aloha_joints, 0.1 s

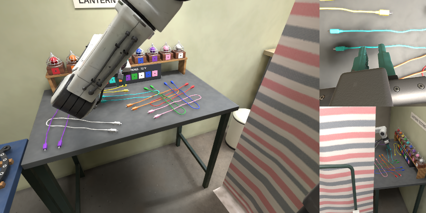R joints -81 42 92 112 -35 -86 -24, 766 68 922, 37 0 -93, 0 -100 0, 22. Torso joints 554. Base. Camera -33 187 1309, 76 -33 -56, -39 -92 1
[-1.422, 0.741, 1.603, 1.962, -0.616, -1.494, -0.427, 0.24, 0.554, 0.000, 0.000, 0.000]

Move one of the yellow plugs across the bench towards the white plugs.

[-1.309, 0.718, 1.549, 1.867, -0.580, -1.460, -0.435, 0.24, 0.554, 0.000, 0.000, 0.000]
